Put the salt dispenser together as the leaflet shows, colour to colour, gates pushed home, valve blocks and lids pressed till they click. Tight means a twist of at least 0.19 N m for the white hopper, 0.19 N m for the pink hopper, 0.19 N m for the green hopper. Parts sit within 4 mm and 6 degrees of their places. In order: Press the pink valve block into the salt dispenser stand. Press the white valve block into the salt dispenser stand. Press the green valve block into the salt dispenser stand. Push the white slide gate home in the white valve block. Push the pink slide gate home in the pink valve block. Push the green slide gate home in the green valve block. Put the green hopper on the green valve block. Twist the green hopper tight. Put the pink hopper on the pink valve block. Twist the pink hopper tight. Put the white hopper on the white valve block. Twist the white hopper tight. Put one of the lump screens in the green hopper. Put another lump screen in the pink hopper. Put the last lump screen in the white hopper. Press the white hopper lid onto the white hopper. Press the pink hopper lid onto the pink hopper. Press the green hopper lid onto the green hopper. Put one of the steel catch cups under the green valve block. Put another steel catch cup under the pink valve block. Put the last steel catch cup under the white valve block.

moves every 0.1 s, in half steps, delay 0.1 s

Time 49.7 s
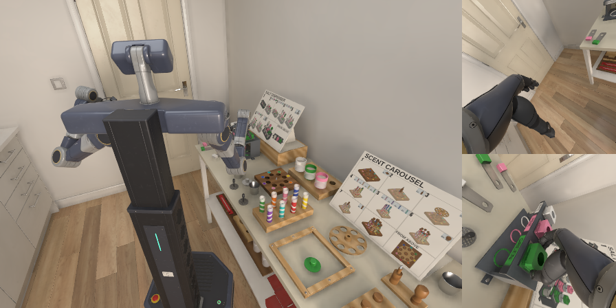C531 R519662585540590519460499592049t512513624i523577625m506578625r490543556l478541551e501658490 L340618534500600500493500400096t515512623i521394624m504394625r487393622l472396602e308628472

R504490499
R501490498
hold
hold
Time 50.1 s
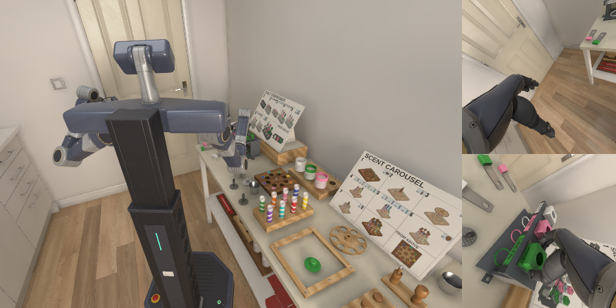C531 R519662585539590518459500591050t514513624i524578625m506578625r490543556l478541551e501657491 L340618535500600500493500400096t515512623i521394624m504394625r487393622l472396602e308628472

hold
R501492498t502534492i499483498m499484496
Rt500512499i500494500m500494499
Rt500499500i500501500m500501500
Rt500498500i499502500m500502500
Rt499497499i499503499m500503499
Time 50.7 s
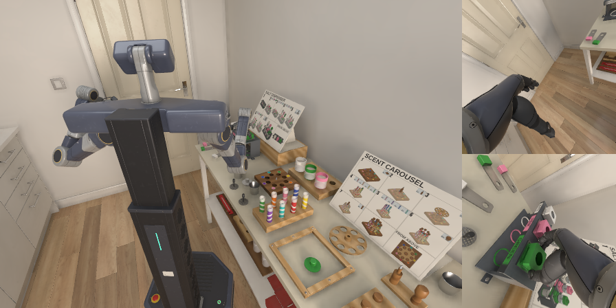C531 R519661585539590519459499591054t515511624i524580625m507580625r490543556l478541551e501657491 L340618534500600500493500400096t515512623i521394624m504394625r487393622l472396602e308628472

Rt499497500i500504500m500504500
Rt500494500i500507500m500507500r500500503l500500503
Rt501497500i500504500m500504500r500499503l500499503
Rr500498507l501498506
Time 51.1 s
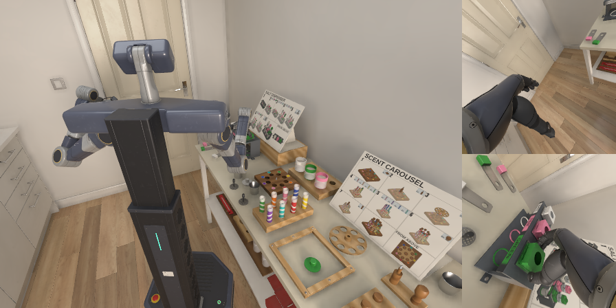C531 R519661585539590518459499591065t514506624i524586625m507586625r490542558l478541553e501657491 L340618534500600500493500400096t515512623i521394624m504394625r487393622l472396602e308628472

Rt501501500r500499504
R500496498t500501500r500500504l500500503
R501482498t500501500r500500502l500500502
R497466495t500501500r500500502
